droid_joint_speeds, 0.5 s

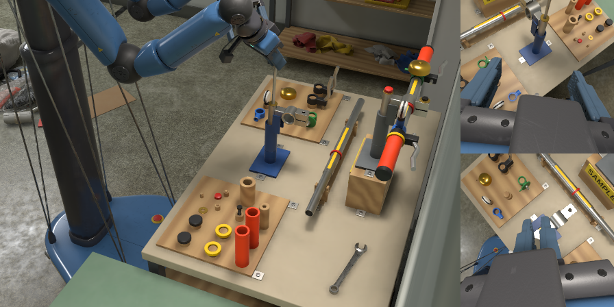R joints -13 26 102 26 -103 -36, 595 -3 319, 28 50 -82, 87 -49 -1, 12. L joints 7 -6 136 35 -94 -36, 464 131 304, 53 -52 -67, -69 -72 1, 94. Torso joints 834. Base. Camera 1016 -1218 1088, -32 70 -64, 91 40 -1

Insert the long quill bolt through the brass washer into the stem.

[0.00, -0.20, -0.19, -0.02, 0.37, -0.18, 1.00, 0.00, 0.00, 0.00, 0.00, 0.00, 0.00, 0.00, 0.000, 0.000, 0.000, 0.000]
